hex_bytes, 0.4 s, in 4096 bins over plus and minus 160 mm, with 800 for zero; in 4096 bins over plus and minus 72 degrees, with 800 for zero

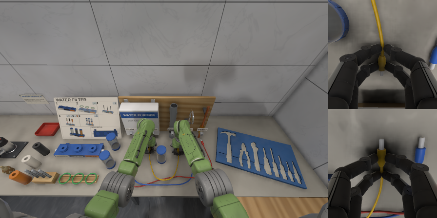R 96 811 419, 0 100 -1, 100 0 -1, 8, tips 18 -13 146, 18 11 145, -18 6 147, -18 -9 148. L -97 810 430, -1 100 0, -100 -1 1, 1, tips 19 9 148, 18 -8 147, -18 -13 146, -18 11 146. Base. Camera 827, 0 71 71, 100 0 0

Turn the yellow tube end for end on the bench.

800800800800800800AE98006A38548009C187C800A2B88E8005E588A800800800800800800AF28019C185C8005DF88D80063C8808009D9880800800800
